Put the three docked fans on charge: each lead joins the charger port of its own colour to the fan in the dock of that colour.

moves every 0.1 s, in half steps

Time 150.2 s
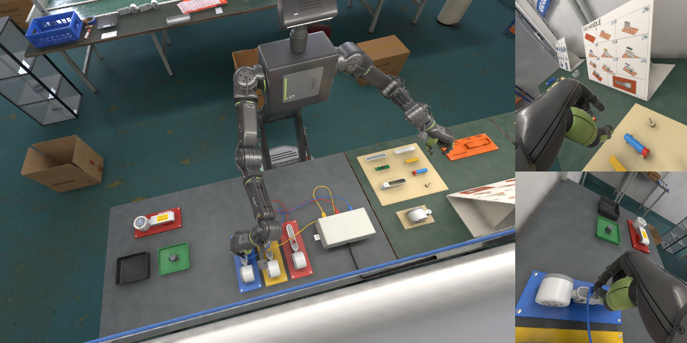C560 R469738295497599486400498505000t514543622i518552624m506544566r490540559l479540553e478694375 L675720392524594477408529525016t515475624i515431625m506457574r490460566l479461560e645711481

Rt500493503i498506502m500500506r500500504l500499504
Rl500500504
Rt501495501m500500506l500500504
Rr500500502l500500502
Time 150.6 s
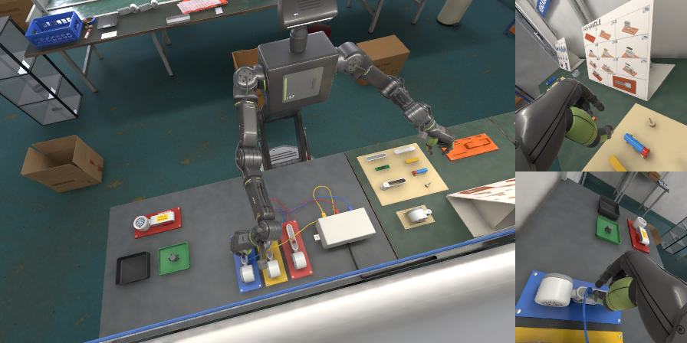C560 R469738295497599486400498505000t515537624i516557626m506543573r490540563l478540557e477694375 L675720392523594477408529525016t515475624i515431625m506457574r490460566l479461560e645711481

Rm500500502r500500502
R500498502r500500502l500500501
Rl501500501
hold
hold
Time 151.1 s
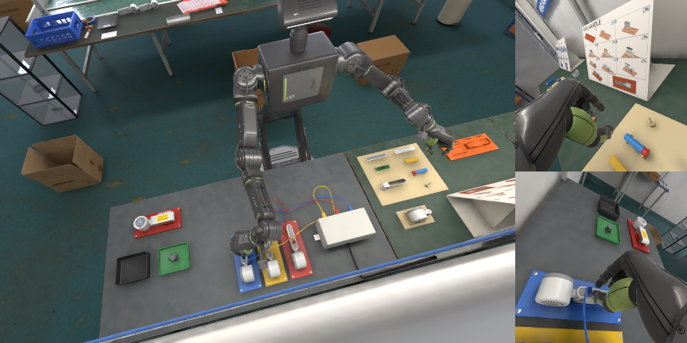C560 R470738295497599486400498505000t515537624i516557626m506543574r490540566l479539559e478694375 L675720392523594477408529525016t515475624i515431625m506457574r490460566l479461560e645711481

Rt500489501i499511500
R497498503
Rt500491500
hold
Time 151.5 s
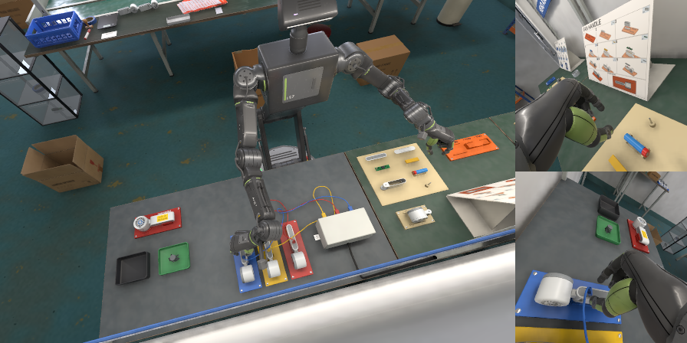C560 R470738295497599486400498505014t515526625i515568626m506543574r490540566l479539559e477694375 L675720392524594477408529525016t515475624i515431625m506457574r490460566l479461560e645711481

hold
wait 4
R499498504
R498498510
R494498517
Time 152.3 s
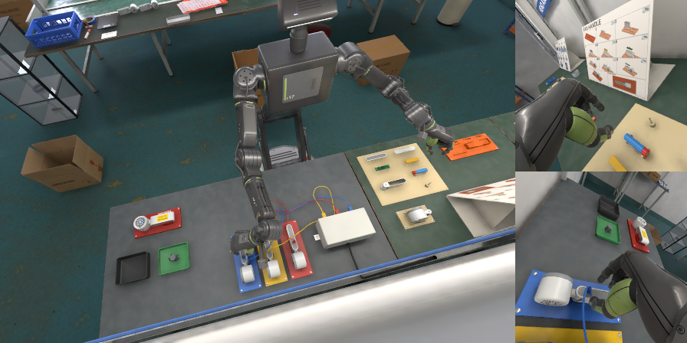C560 R470738295497599486400498505015t515525624i515568626m506543574r490540566l479539559e477695375 L675720392523594477408529525016t515475624i515431625m506457574r490460566l479461560e645711481

R491498527
R490498541
R488498546
R489498543e465534524
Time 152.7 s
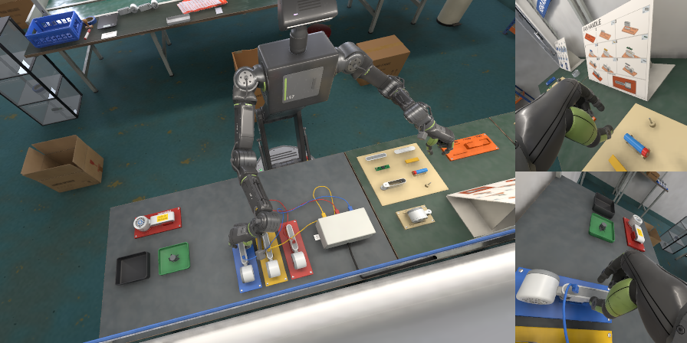C560 R468738303497599486400498505015t515525624i515568626m506543574r490540566l479539559e471704380 L675720392523594477408529525016t515475624i515431625m506457574r490460566l479461560e645711481

R491498529
R495498513500500498500
R499498504
hold
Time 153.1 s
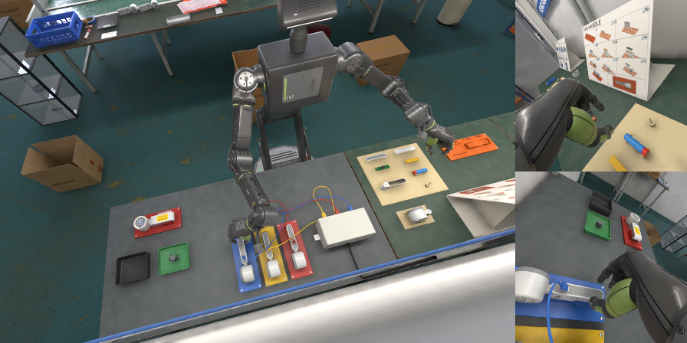C560 R467738306498599486400499505015t515525624i515568626m506543574r490540566l479539559e467706382 L675720392524594477408529525016t515475624i515431625m506457574r490460566l479461560e645711481

hold
R499502496486492498500t500504499i500495499
R501504490474486495500t501513497i501487497m500500498r500501498l500500499
R501506490469484494500t500506499i500494499m500500499r500501500l500499500
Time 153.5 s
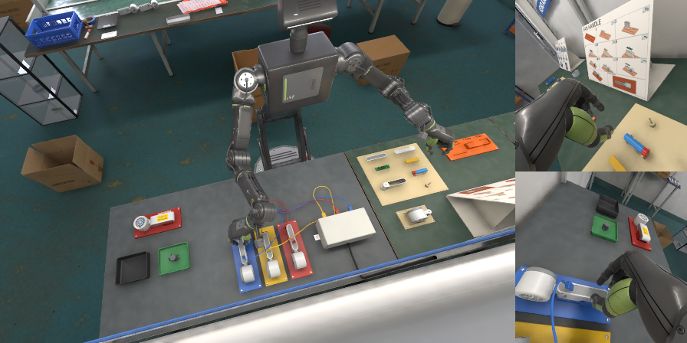C560 R467738304501596474400501499003t515533623i516560624m506543573r490541565l479539559e465710385 L675720392523594477408529525016t515475624i515431625m506457574r490460566l479461560e645711481

R502504492469484494500t501512497i501489497m500500498r500500498l500500499
R502504492467484493500t500494502i499506502m500500501r500500501l500500501
R501504490467484493500i499507502
R501506490469482494500
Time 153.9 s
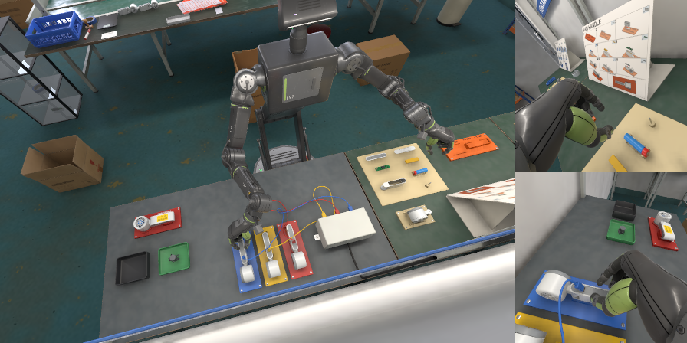C560 R468739301510587452401503486008t515530624i515563625m506543574r490541565l479539559e458717393 L675720392524594477408529525016t515475624i515431625m506457574r490460566l479461560e645711481

R501506490469484494500
R503506488474488495500
R503504488483492496500
R501502494492494498500
